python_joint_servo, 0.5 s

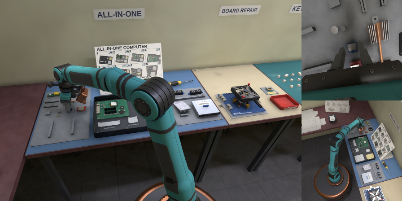R joints -49 15 92 7 66 134, 542 598 34, -1 16 -99, 100 5 -1, 36. Camera -293 213 786, 75 -8 -65, -7 -100 3
arm.servo_j([-0.860, 0.269, 1.602, 0.125, 1.156, 2.335])
arm.gripper.move(0.036)

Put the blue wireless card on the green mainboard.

arm.servo_j([-0.861, 0.273, 1.615, 0.126, 1.139, 2.334])
